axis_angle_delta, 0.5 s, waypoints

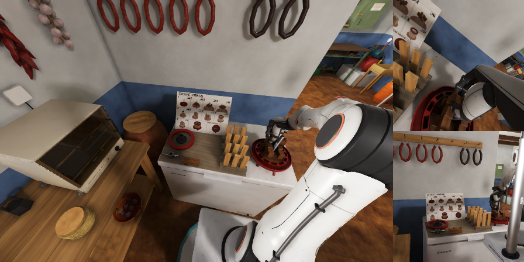R 636 -171 1017, -6 -1 -100, 100 -2 -6, 22, tips 21 46 176, 34 89 178, 9 89 178, -15 61 79, -31 60 72. Base. Head 12 46. Camera 20 172 1637, 68 14 -72, 20 -98 0

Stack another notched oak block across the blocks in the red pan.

position: 0.0 -0.1 -1.1; rotation: 0.08 -1.00 -0.01 0.9; gripper: 0.7; thumb: 0.4 3.4 -1.3; index: -0.3 -1.8 -0.6; middle: -0.1 -1.8 -0.8; ring: 0.0 0.0 0.0; little: 0.1 0.0 0.0
base: 0.0 0.0 0.0
head: -0.1 0.0
